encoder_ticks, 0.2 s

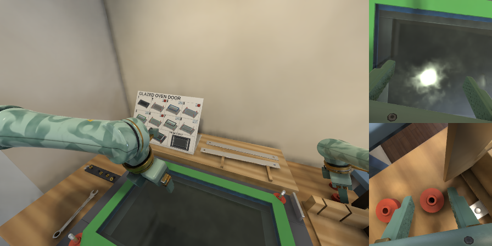R joints 96 51 -122 38 120 -95 151, 488 -649 30, -32 -36 -88, -75 67 0, 50. L joints 119 36 -101 127 111 -88 90, 440 90 188, 25 -13 -96, -46 -89 0, 100. Torso joints 247. Base. Head 0 30. Camera 196 0 536, 87 0 -50, 0 -100 0
3144,2626,661,2480,3416,963,3761,50,3400,2455,896,3491,3315,1050,3073,100,247,0,0,2048,2049,2389

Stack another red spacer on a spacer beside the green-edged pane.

3111,2610,670,2448,3415,987,3742,50,3401,2455,896,3491,3315,1050,3073,100,247,0,0,2048,2049,2389
